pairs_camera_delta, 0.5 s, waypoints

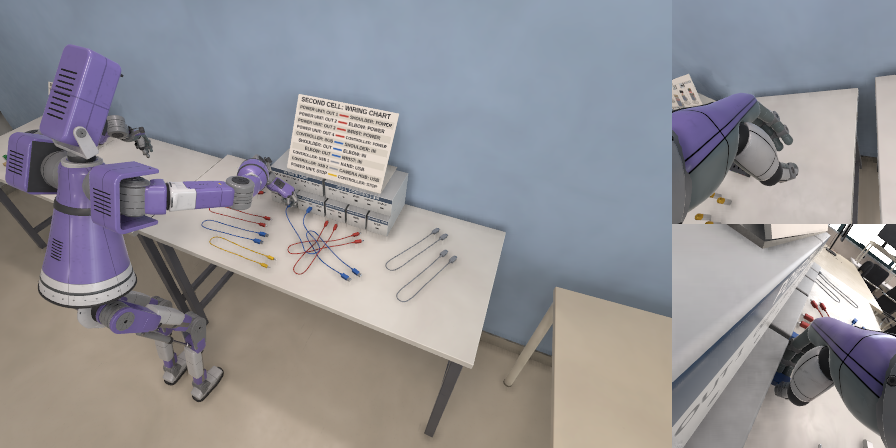R -201 -90 1651, 10 67 74, 91 24 -33, 9, tips 11 34 124, 24 58 125, 10 58 125, -10 43 56. L -830 -316 1690, 13 69 71, 21 69 -70, 25, tips 15 -27 124, 24 -67 125, 7 -67 125, -10 -41 66. Base. Camera 1113, -3 -72 -69

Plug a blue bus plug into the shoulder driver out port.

R: position x=-4 y=-10 z=+7 rotation rx=+0.8 ry=-0.4 rz=-0.4 grip=-9 thumb thumb_x=+9 thumb_y=+31 thumb_z=-14 index index_x=-3 index_y=-14 index_z=-6 middle middle_x=-5 middle_y=-18 middle_z=-9 ring ring_x=+0 ring_y=+0 ring_z=+0 | L: position x=+0 y=+0 z=+1 rotation rx=-0.1 ry=+0.0 rz=+0.0 grip=+1 thumb thumb_x=+0 thumb_y=+1 thumb_z=+0 index index_x=+0 index_y=+1 index_z=+0 middle middle_x=-1 middle_y=+0 middle_z=+0 ring ring_x=+0 ring_y=+0 ring_z=+0 | base forward=+0 left=+0 turn_left=+0.0
